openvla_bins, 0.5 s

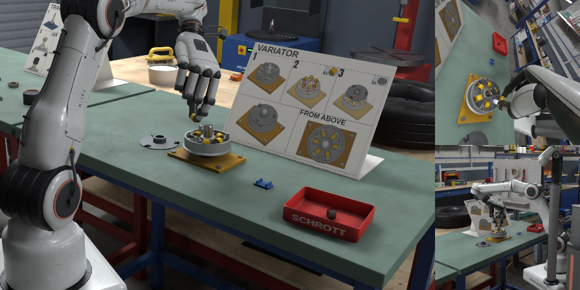R -63 -83 1306, -27 94 23, 45 33 -83, 0, tips 32 53 176, 31 84 177, 8 57 91, -14 57 93, -30 55 85. Base. Camera 1376, 6 -93 -36

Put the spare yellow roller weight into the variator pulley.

129 154 129 128 127 128 0 128 128 128 128 128 128 128 128 128 128 128 128 128 128 128 128 128 128
